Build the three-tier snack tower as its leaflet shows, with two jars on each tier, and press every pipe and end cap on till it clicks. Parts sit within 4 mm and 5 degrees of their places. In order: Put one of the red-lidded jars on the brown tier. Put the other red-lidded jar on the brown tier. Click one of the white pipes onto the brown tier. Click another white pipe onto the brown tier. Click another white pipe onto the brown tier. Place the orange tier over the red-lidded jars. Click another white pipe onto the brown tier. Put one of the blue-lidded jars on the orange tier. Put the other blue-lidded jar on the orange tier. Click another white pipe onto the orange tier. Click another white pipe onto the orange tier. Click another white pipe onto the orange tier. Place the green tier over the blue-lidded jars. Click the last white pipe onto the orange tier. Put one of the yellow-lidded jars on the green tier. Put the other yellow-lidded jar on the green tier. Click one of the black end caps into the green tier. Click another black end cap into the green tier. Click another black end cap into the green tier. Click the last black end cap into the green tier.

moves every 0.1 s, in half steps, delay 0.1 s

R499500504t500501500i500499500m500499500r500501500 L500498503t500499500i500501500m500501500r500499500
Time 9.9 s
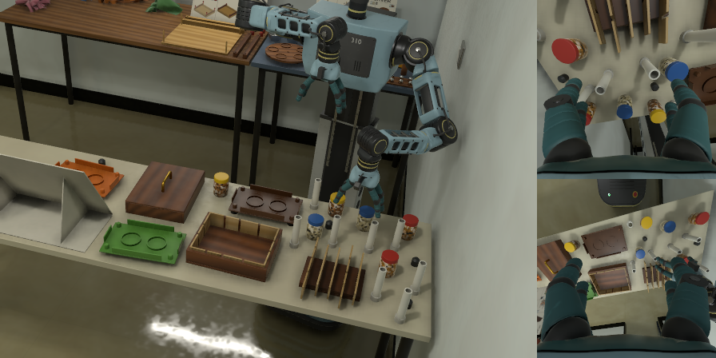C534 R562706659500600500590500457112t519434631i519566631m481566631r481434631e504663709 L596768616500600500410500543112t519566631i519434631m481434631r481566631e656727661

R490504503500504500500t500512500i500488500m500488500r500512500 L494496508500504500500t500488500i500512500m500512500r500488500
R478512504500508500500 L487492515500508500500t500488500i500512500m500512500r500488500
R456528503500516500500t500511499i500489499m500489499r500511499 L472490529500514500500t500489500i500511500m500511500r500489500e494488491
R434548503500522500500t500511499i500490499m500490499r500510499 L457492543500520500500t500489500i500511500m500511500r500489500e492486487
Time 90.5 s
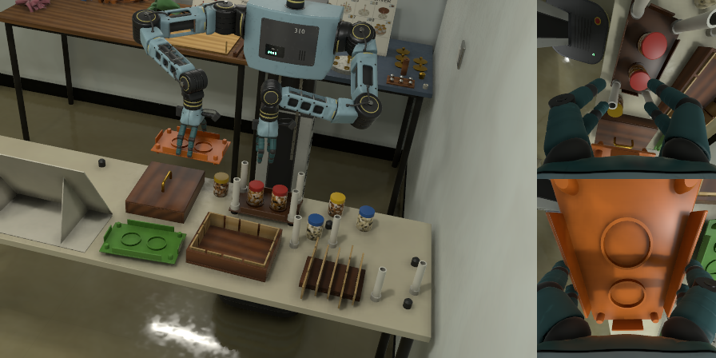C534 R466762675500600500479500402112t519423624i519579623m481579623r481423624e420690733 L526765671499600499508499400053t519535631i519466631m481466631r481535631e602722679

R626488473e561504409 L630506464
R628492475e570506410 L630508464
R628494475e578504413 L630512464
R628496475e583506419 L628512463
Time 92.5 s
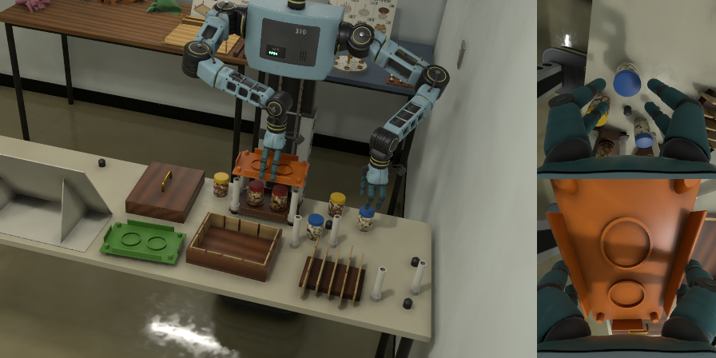C534 R530769661500600500479500402112t519423624i519579623m481578623r481423624e464698697 L612784646499600500508500400053t519535631i519465631m481466631r481535631e655704705

hold
R499498502
hold
L495498504
Ri500467511
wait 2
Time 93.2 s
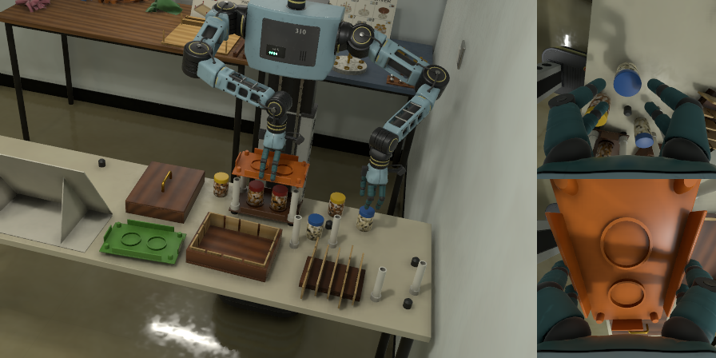C534 R530769661500600500479500402112t519423624i519578623m481578623r481422624e464698697 L611784646499600500508500400053t519535631i519465631m481466631r481535631e655704705

hold
R495502504 L497510500501500498500
R492506504500502500500 L496524499
R492514504 L494548501
R494518501 L497566500
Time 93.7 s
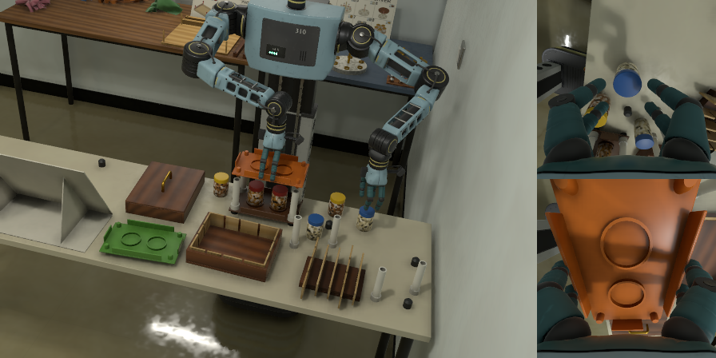C534 R530769661500600500479500402112t519423624i519578623m481578623r481422624e464698697 L611785646500600500508500400053t519535631i519465631m481466631r481535631e654705704

R496522502t500525509i500468510r500533510 L498564503
R499524502 L499552502t500495500i500505500m500505500r500495500
R498524503 L498534503
R498520503 L498520503t500495500i500505500m500505500r500495500
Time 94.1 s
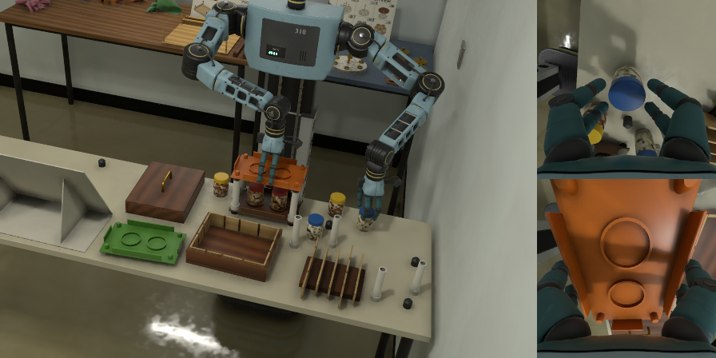C534 R530773661500600500478500402112t519423624i519578623m481578623r481422624e465701697 L611796645500600501508501400049t519533631i519467631m481467631r481533631e651711702

R498514503 Lt500495500i500505500m500505500r500495500
Lt500495500i500505500m500505500r500495500
Lt500495500i500505500m500505500r500495500
Lt500501500i500501500m500505500r500495500
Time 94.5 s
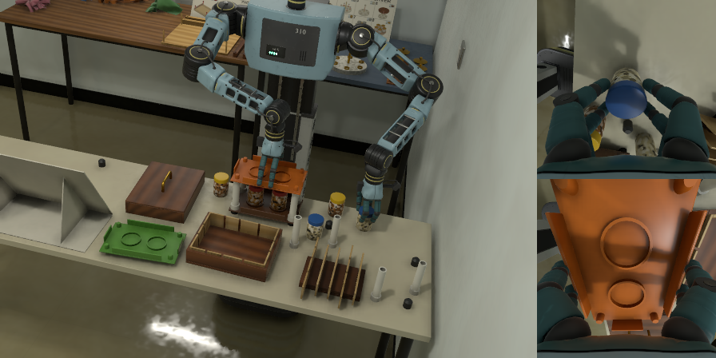C534 R530776661500600500479500402112t519423624i519578623m481578623r481422624e465702698 L611798646500600501508501400040t519528631i519472631m481472631r481528631e651711702

Lt500501500m500501500r500495500
Lt500494498i500509498m500508498r500493498
Lt500484496i500522493m500521493r500480493
Lt500481494i500529489m500528489r500473489
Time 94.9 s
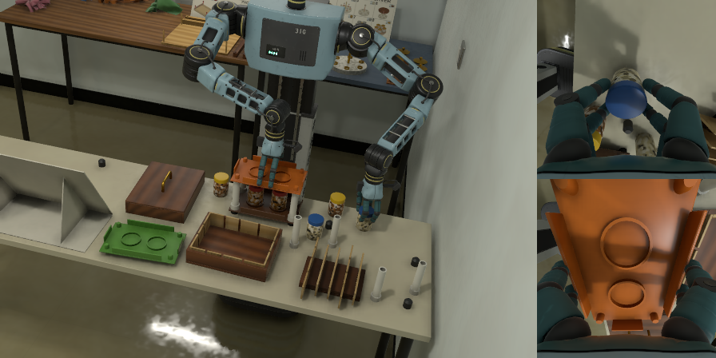C534 R530776661500600500479500402112t519423624i519578623m481578623r481422624e465702698 L611798646500600500508500400039t519527631i519472631m481474631r481525631e651711702

Rt500512506i500485507m500476509r500516507 L499498502m500526490
Rt500501500i500501500m500501500r500501500 Li500527490r500475491
Rt500498498i500502498m500502498r500498498
Rt500496498i500504498m500504498r500496498 Lr500476491
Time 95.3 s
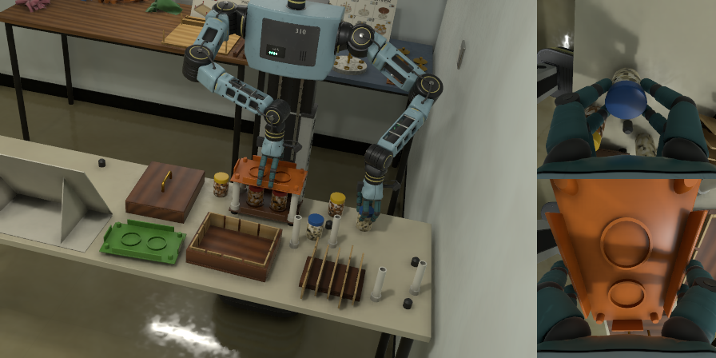C534 R530776661500600500479500402112t519421623i519581622m481580622r481421623e465702698 L611799646500600500508500400035t519525630i519474631m481476631r481523630e651711702

Rt500492496i500507496m500507496r500492495
Rt500491495i500507495m500507495r500492495
Rt500495497i500504497m500504497r500495497
hold
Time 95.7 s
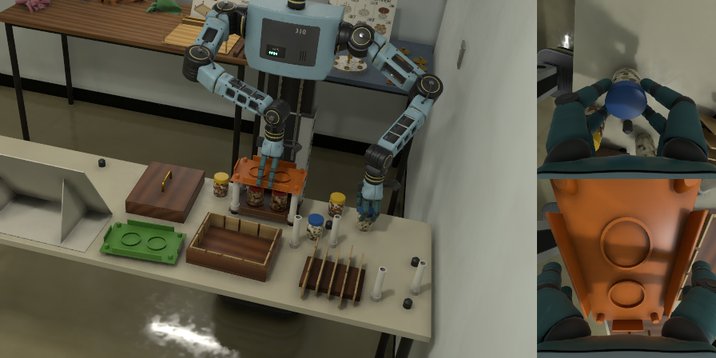C534 R530776661500600500478500402112t519412618i519587618m481586619r481414619e465702698 L611798646500600500508500400035t519525630i519474631m481476631r481523630e651711702

R498496503
R498492503
R498484503
R500474503
R500466503
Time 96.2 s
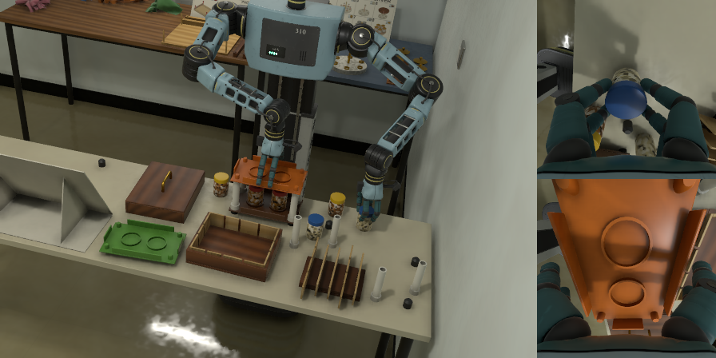C534 R529775661500600500478500402112t519412618i519587618m481586619r481413618e464701698 L611798645500600500508500400035t519525630i519474631m481476631r481523630e651711702

R499462502
R495460504 L499490502
R490462508 L499476502
R484466513t500513508i500487508m500488508r500513508 L499450502
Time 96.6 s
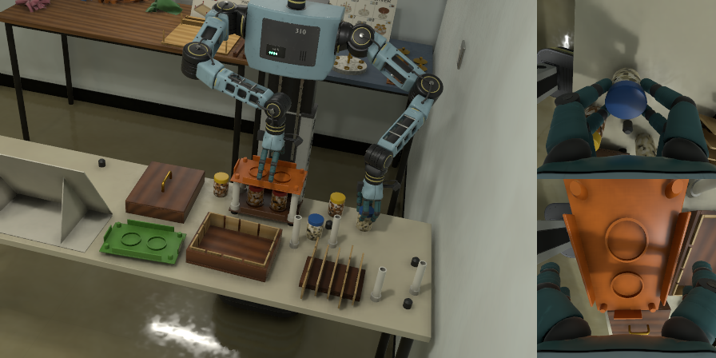C534 R530769661500600500478500402112t519412618i519587618m481586619r481413618e463699697 L611798646500600500508500400035t519525630i519474631m481476631r481523630e651711702

R475474519e474480506 L498422503
R470478523t500511507m500489507 L495396504t499482494i501529488m501527489r501474489
R466482525t500512507i500488507m500490506r500511506 L487378505500502500500t499480493i501532486m501530486r501471487
R464484526500498500500t500512506i500488506m500486506r500512506 L471374507500506500500t499478492i501536484m501533484r501468485
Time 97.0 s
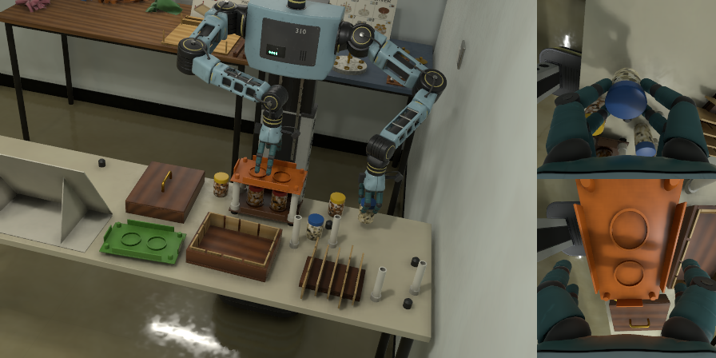C534 R526764664500600500478500402112t519425626i519575626m481575626r481424625e457695699 L611785646500600500508500400034t519525630i519474631m481476631r481523630e654704704

R466486528t500512504i500489504m500487504r500511505 L450378512500508500500t499477491i501537483m501535483r501466484
R466486525t500511501i500489502m500488502r500510503 L425390516502510501500
R466488525t500513500i500486501m500487501r500513501 L406404520503512500500
R466488525t500512500i500487500m500487500r500513500 L389420522503512500500
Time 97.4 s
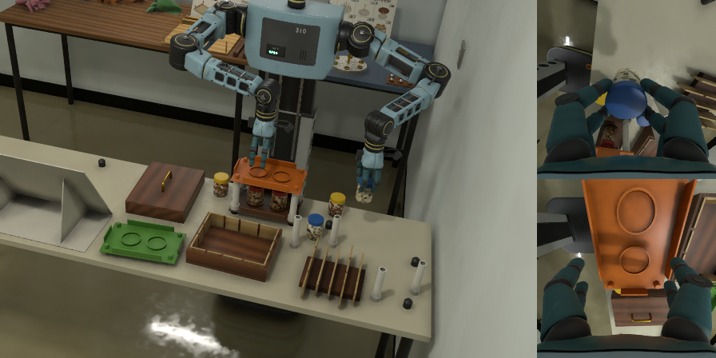C534 R521762667500600500479500402108t519439631i519563631m481562631r481436631e453694701 L604768647500600499505499400034t519525630i519474631m481477630r481523630e655701703

R464488526t500512500i500488500m500488500r500512500 L381434524501512498500
R464488526t500512500i500488500m500488500r500512500 L375446525500512500500
R464490526500498500500t500512500i500488500m500488500r500512500 L371454527500512500500
R464490526t500512500i500488500m500488500r500512500 L368464528500512500500
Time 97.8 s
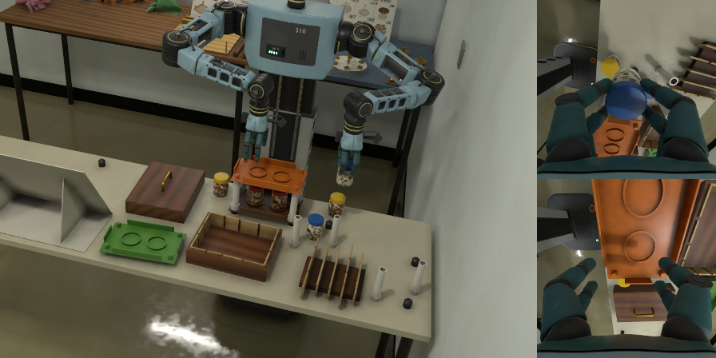C534 R514760671500600499479499402073t519457631i519546631m481546631r481452631e445693705 L583755650501600500497500400034t519525630i519474631m481477630r481523630e644706692

R464490526t500512500i500488500m500488500r500512500 L366472528500512500500e406522432
R464490526t500512500i500488500m500488500r500512500 L366480528500512500500
R464492526t500505500i500488500m500488500r500512500 L363488529499512502500e396506439
R464492526502498501500t500505500i500495500m500495500r500511500e470488523 L371500527500510503500e399498449
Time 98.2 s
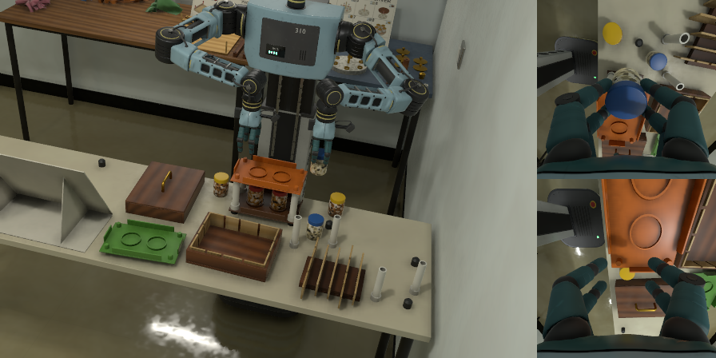C534 R510758675500600499480499402048t519470631i519534631m481534631r481464631e441692708 L564751654501600500491500400034t519525630i519474631m481477630r481523630e633709683

R464492526t500503500i500495500m500495500r500505500 L381514527500510503500
R466494525t500501500i500498500m500498500r500501500 L406526522499510502500
R468496524t500505499i500491499m500492499r500506499 L436536514499510502500
R475500522t500501500i500499500m500499500r500501500 L464532509
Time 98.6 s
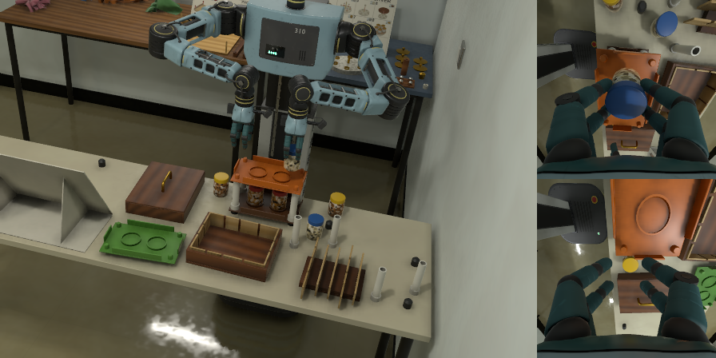C534 R503757679500600500481500402037t519474631i519527631m481527631r481473631e434691713 L542754658501600500485500401034t519525630i519474631m481477630r481523630e614711675

R483504517t500504499i500495499m500495499r500506499 L487522505
R490506510t500499500i500502500m500501500r500499500
Rr500499500
hold
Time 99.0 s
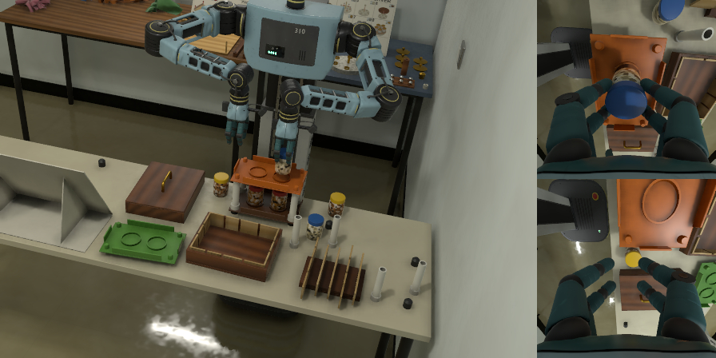C534 R500758681500600500481500402030t519477630i519523631m481523631r481477631e432691715 L539757659500600500483500402034t519525630i519474631m481477630r481523630e613712676

hold
L502498501
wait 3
L503498502i501537483m501534484r501467484
Li501537483m501534484r501467484
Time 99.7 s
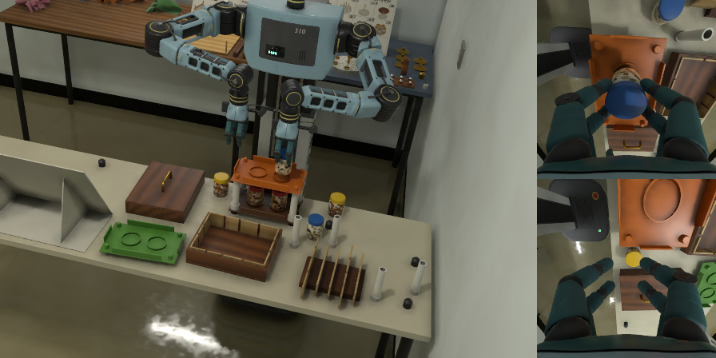C534 R500758681500600500481500402033t519475631i519525631m481524631r481475631e432691715 L539757659500600500483500402034t519525630i519474631m481477630r481523630e613712676

L503500502i501537483m501534484r501467484
L502500501i501537483m501534484r501467484
Li501537483m501534484r501467484
Li501537483m501534484r501467484
Li501537483m501534484r501467484
Li501537483m501534484r501467484
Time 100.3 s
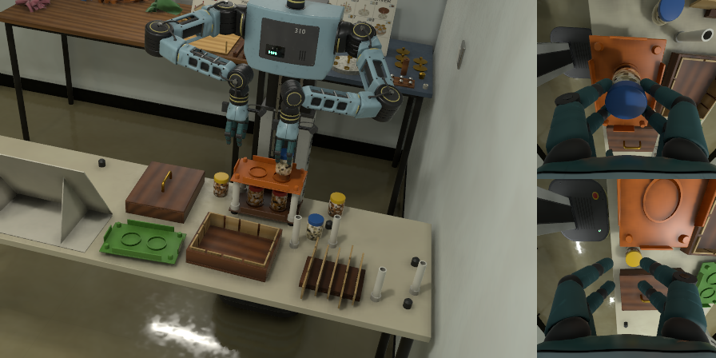C534 R500758681500600500481500402033t519475631i519525631m481524631r481475631e432691715 L539758658500600500483500402034t519525630i519474631m481477630r481523630e613712676

L500504503i501537483m501534484r501467484
L498512503i501537483m501534484r501467484
L498522503i501537482m501534483r501467484
L499526504i501537482m501534483r501467484
L500526503i501537483m501534484r501467484
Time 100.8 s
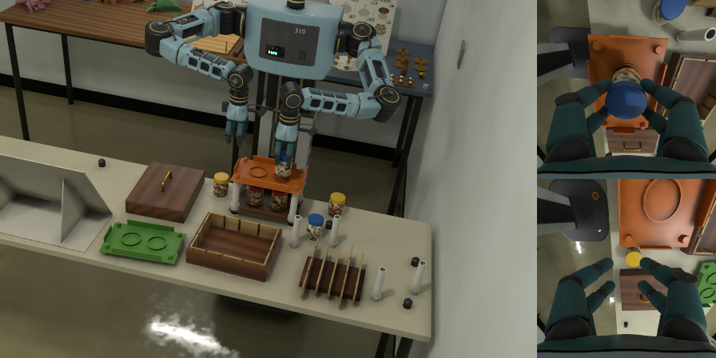C534 R500758681500600500481500402033t519475631i519525631m481524631r481475631e432691715 L539760658500600500483500402034t519525630i519474631m481477630r481523630e613712676

L500522503t499482494i501529488m501527489r501474489
L502514501t500494499i500510498m500510498r500491498
Lt500501500i500499500m500499500r500501500
Lt500503500i500497500m500497500r500503500
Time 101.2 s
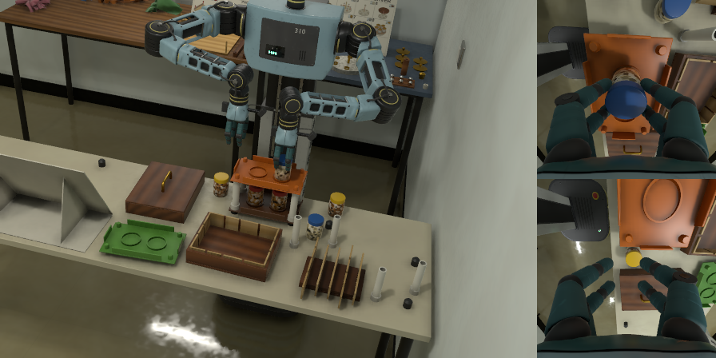C534 R500758681500600500481500402033t519475631i519525631m481524631r481475631e432691715 L539764659500600500483500402036t519525630i519473631m481476631r481524631e613714677

L500500503t500505500i500496500m500495500r500505500
Lt499508500i500493500m500491500r500509500
Li500493500m500491500r500509500
Lt499503500i500496500m500495500r500506500
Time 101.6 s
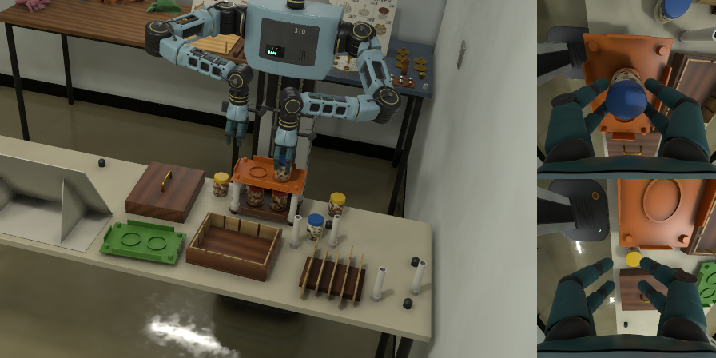C534 R500758681500600500481500402033t519475631i519525631m481524631r481475631e432691715 L539764659500600500483500402050t519533630i519467631m481468631r481532631e613714677

Li500499500r500502500
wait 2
L500484503
L502466501
L504436498
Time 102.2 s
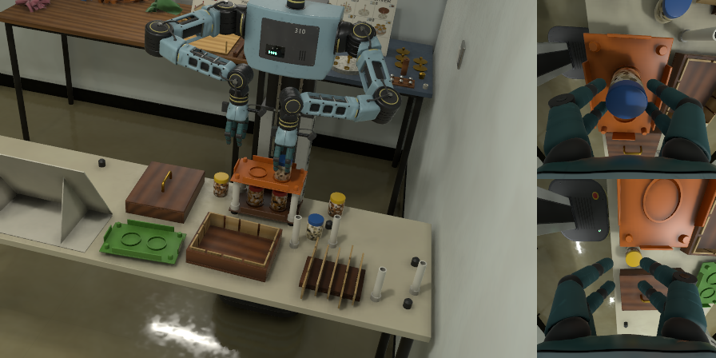C534 R500758681500600500481500402033t519475631i519525631m481524631r481475631e432691715 L539763659500600500483500402052t518534630i519466631m481466631r481534631e613714677

L510418492t500501500i500499500m500499500r500501500
L531416470
L555428446
L576456423
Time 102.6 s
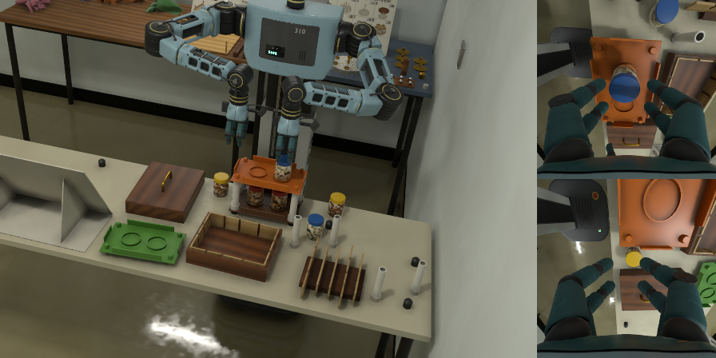C534 R500758682500600500481500402033t519475631i519525631m481524631r481475631e432691715 L542750656500600500483500402053t518535630i519465631m481466631r481534631e616708675

L588484413
L591514412
L587536414
L578562423498502499500
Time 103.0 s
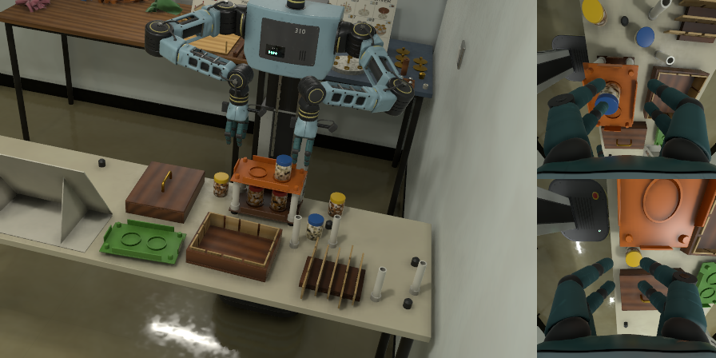C534 R500758681500600500481500402033t519475631i519525631m481524631r481475631e432691715 L554748643500600501483501402054t518535630i519465631m481465631r481535631e622705676

L567584435
L550604452
L536618466
L520620482
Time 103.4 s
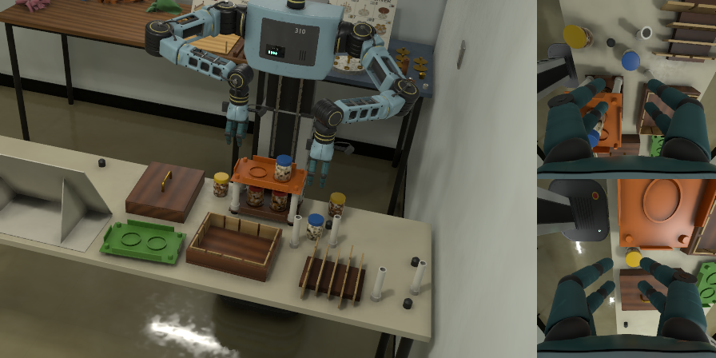C534 R500758681500600500481500402033t519475631i519525631m481524631r481475631e432691715 L566762631500600501482501402054t518535630i519465631m481465631r481535631e626709679

L509614494
L504592501
L499568504
L499540504
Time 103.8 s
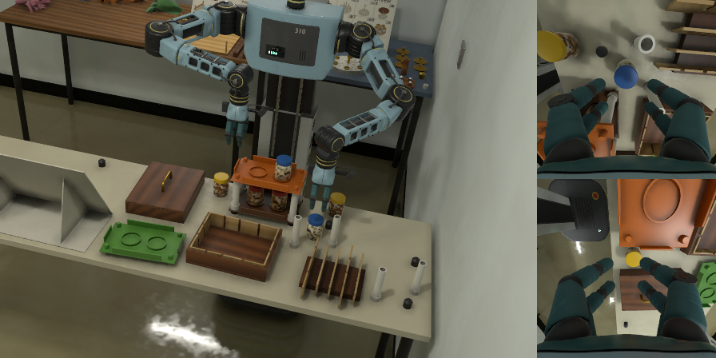C534 R500758681500600500481500402033t519475631i519525631m481524631r481475631e432691715 L568778629500600501482501402054t518535630i519465631m481465631r481535631e624713680

hold
hold
hold
hold
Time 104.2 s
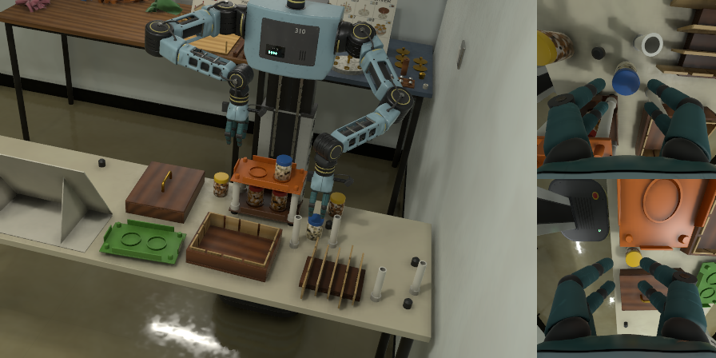C534 R500758681500600500481500402033t519475631i519525631m481524631r481475631e432691715 L568783629500600500482500402054t518535630i519465631m481465631r481535631e623715681

L499500502
hold
L500504503
L499512504
L499524504
L499538504
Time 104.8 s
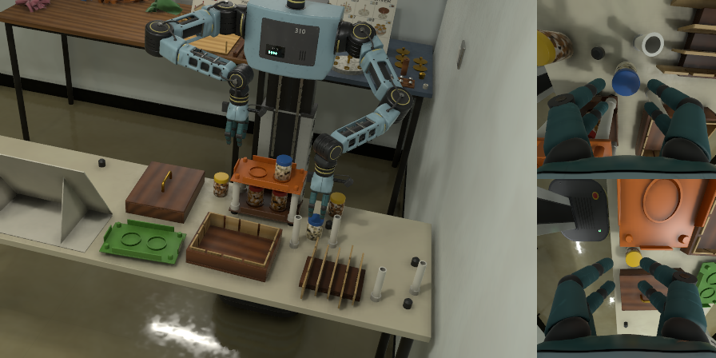C534 R500758681500600500481500402033t519475631i519525631m481524631r481475631e432691715 L568785629500600500482500402054t518535630i519465631m481465631r481535631e623716681

L500550503
L500556503
L500552503
L500542503
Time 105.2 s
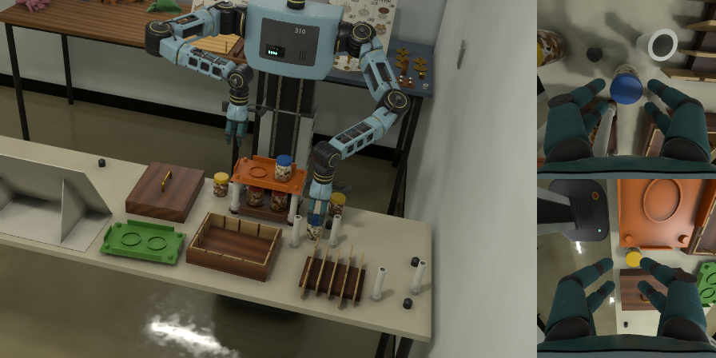C534 R500758681500600500481500402033t519475631i519525631m481524631r481475631e432691715 L568793629500600500482501402054t518535630i519465631m481465631r481535631e620719682

L499530502t500495500i500505500m500505500r500495500
L500520503
L500512503i500505500m500505500r500495500
Lt500496500i500505500m500505500r500495500
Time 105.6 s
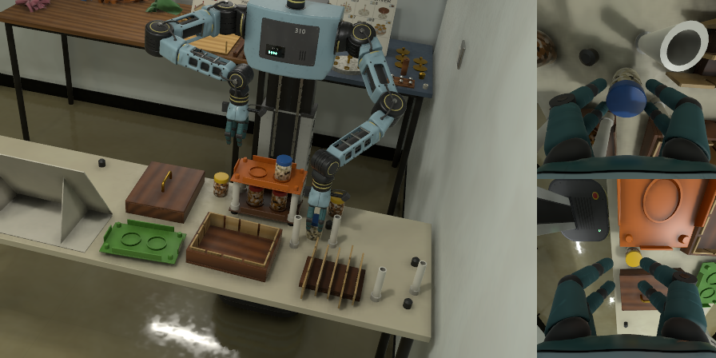C534 R500758681500600500481500402033t519475631i519525631m481524631r481475631e432691715 L568798629500600500482500402046t518531630i519468631m481469631r481531631e619720682

L499500502t500496500i500505500m500505500r500495500
Lt500496500i500505500m500505500
Lt500496500i500505500m500505500r500495500
Li500506499m500506499r500494499
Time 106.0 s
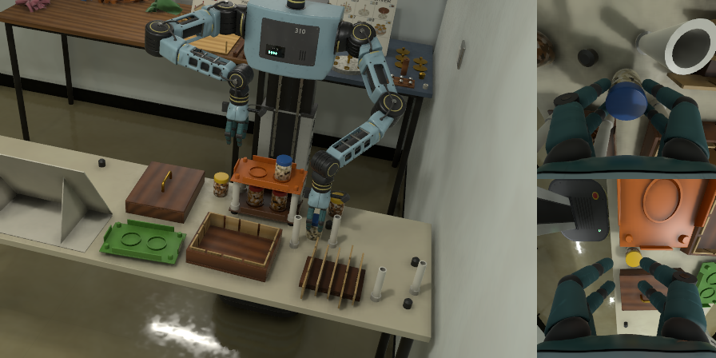C534 R500758681500600500481500402033t519475631i519525631m481524631r481475631e432691715 L568799629500600500482500402038t518527631i519473631m481473631r481527631e619721682

Lt500488497i500520494m500520494r500480494
Lt500479493i500533486m500533486r500468487
Lt500476491i500536483m500536483r500465483
Lt500477491
Lm500534484r500466484
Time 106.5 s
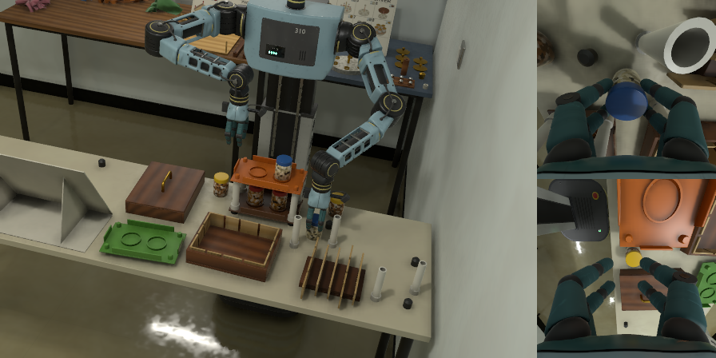C534 R500758681500600500481500402033t519475631i519525631m481524631r481475631e432691715 L568799629500600500482500402033t519525630i519475631m481476631r481524630e619721682

hold
Lt499479492
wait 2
R505496511 L499482502
R515492520 L499464502
R529496539 L500436503
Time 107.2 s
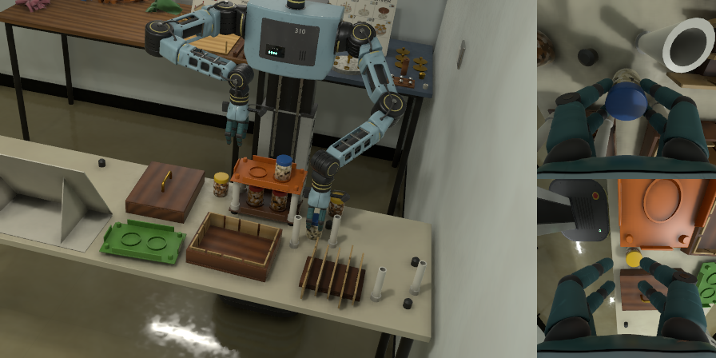C534 R500758682500600500481500402033t519475631i519525631m481524631r481475631e432691715 L568797629500600500482500402033t519524630i519475631m481476631r481524630e620720682

R544504555 L502412504
R556514571 L500390503500504500500
R561522577 L499378502500508500500
R559528576e535520471 L488374496502512501500
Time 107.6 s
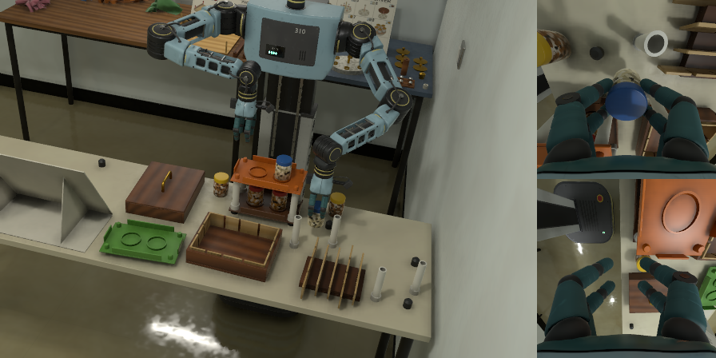C534 R507759691499600500481500402033t519475631i519525631m481524631r481475631e434692713 L568783629500600499481499402033t519524630i519475631m481476631r481524630e623716681

R553532571e537520472 L475376487503514500500
R541530556 L450388474503516500500
R529526539 L428402467501518498500
R514518522 L408418465500518500500
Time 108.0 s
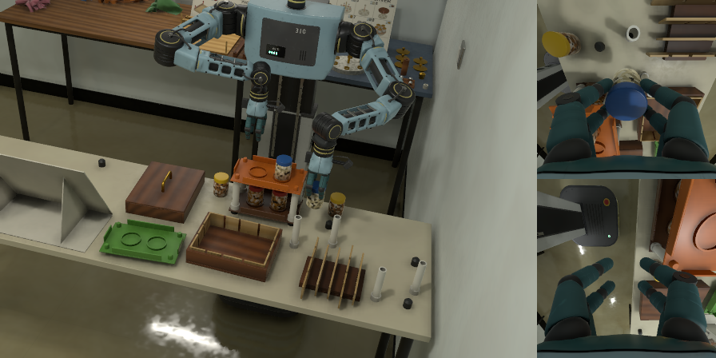C534 R516764701499600500481499402033t519475631i519525631m481524631r481475631e440696708 L563764626500600500473500404033t519524630i519475631m481476631r481524630e622709678

R505508511 L394430467500518500500
L385442473500518500500
L379452484498518499500
L377460504497518500500
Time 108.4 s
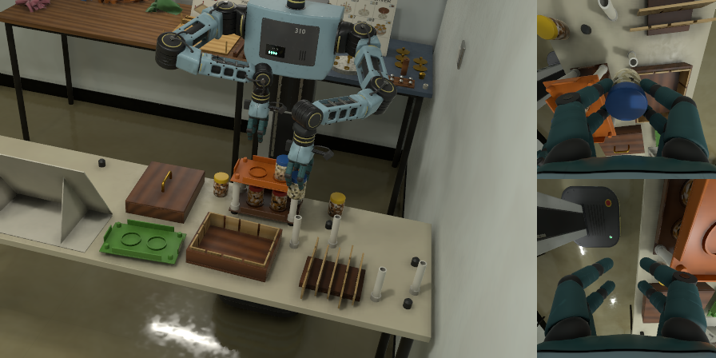C534 R517766703500600500481500402033t519475631i519525631m481524631r481475631e442697707 L543752620500600501462501408033t519524630i519475631m481476631r481524630e601702671

L380468528497518500500
L391478558497518500500
L408488582497518500500
L434498605499518502500
